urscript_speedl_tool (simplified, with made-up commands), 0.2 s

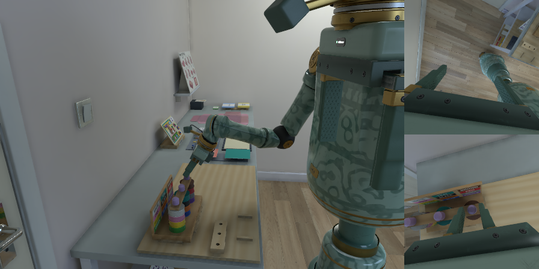R -65 454 947, -53 84 8, 15 0 99, 33. L 152 111 274, 0 100 0, 1 0 100, 110. Base. Camera 611, -1 31 95, 100 3 0

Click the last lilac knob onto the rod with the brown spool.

right: speedl(in_tool([-0.030, -0.002, -0.164, 0.00, 0.00, 0.00]), a=5)
right: rq_move(179)
left: speedl(in_tool([0.000, 0.000, 0.000, 0.00, 0.00, 0.00]), a=5)
left: rq_move(0)
set_base([0.000, 0.000, 0.00])
